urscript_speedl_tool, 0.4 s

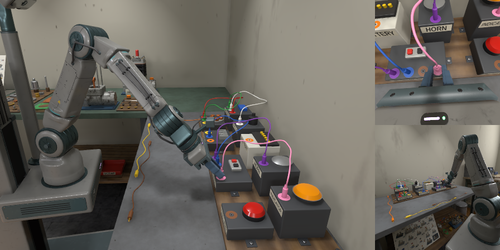R 95 426 682, 67 75 2, 4 -1 -100, 20. Camera 495, 0 37 93, 100 0 0

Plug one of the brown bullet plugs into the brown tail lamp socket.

speedl(in_tool([0.000, -0.003, -0.021, 0.00, 0.00, 0.00]), a=5)
rq_move(208)
